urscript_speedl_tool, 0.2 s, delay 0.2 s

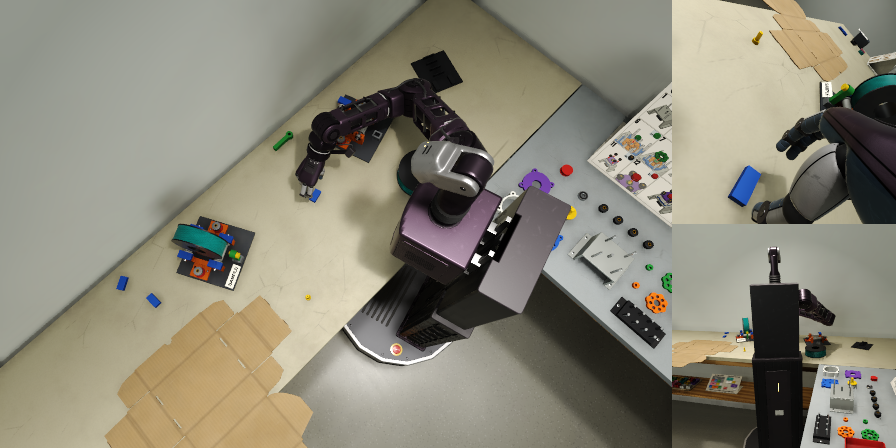R -72 1231 493, 0 100 1, -53 1 -85, 51, tips 13 8 105, 20 71 105, 6 71 105, -8 34 55, -18 33 50. Base. Camera 1305, -1 96 29, 100 1 0

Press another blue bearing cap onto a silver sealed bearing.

speedl(in_tool([0.002, 0.001, 0.003, 0.00, 0.00, 0.00]), a=5)
rq_move(94)
set_thumb([0.000, 0.000, 0.000])
set_index([0.000, 0.000, 0.000])
set_middle([0.000, 0.000, 0.000])
set_ring([0.000, 0.000, 0.000])
set_little([0.000, 0.000, 0.000])
set_base([0.000, 0.000, 0.00])
